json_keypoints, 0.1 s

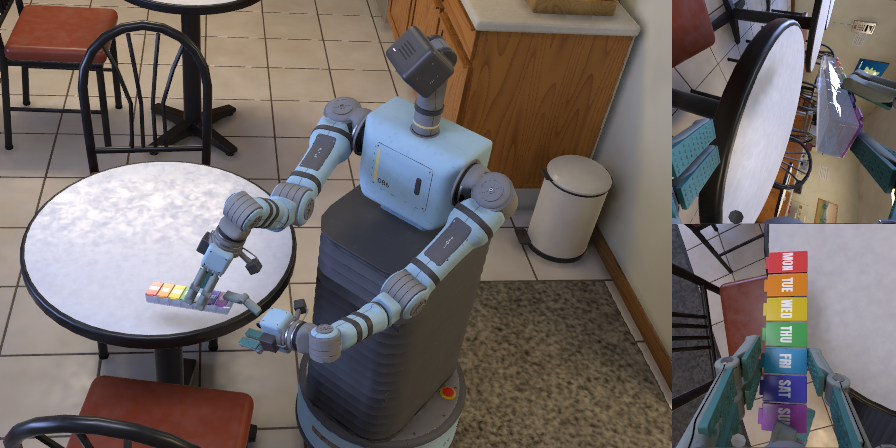R 599 -149 915, 26 -24 -93, -90 -42 -15, 45. L 560 -88 857, 11 -96 -27, 21 -24 95, 120. Camera 1460 752 2143, -64 -43 -64, -62 78 9
{"right": {"points": [567.2, -120.0, 1026.9, 628.3, -135.7, 919.7, 569.7, -162.9, 910.2]}, "left": {"points": [547.3, 27.4, 888.7, 574.9, -104.3, 923.0, 545.6, -70.7, 790.3]}}

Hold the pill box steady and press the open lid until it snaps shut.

{"right": {"points": [567.1, -120.2, 1028.0, 626.0, -136.6, 920.4, 571.7, -161.9, 911.5]}, "left": {"points": [547.1, 27.8, 887.7, 575.1, -104.0, 921.6, 545.4, -70.1, 789.1]}}
